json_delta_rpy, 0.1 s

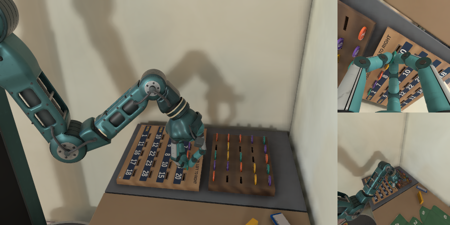R 455 168 71, 3 1 -100, -98 -19 -3, 1, tips 0 -11 153, 7 4 150, -6 4 150. Base. Camera 679 -511 628, -32 81 -49, 94 35 -4

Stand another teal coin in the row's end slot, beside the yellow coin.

{"arm": {"position": {"x": -1.8, "y": 0.0, "z": -5.4}, "grip": 0.00, "index": {"index_x": 0.0, "index_y": -1.0, "index_z": 0.0}}}
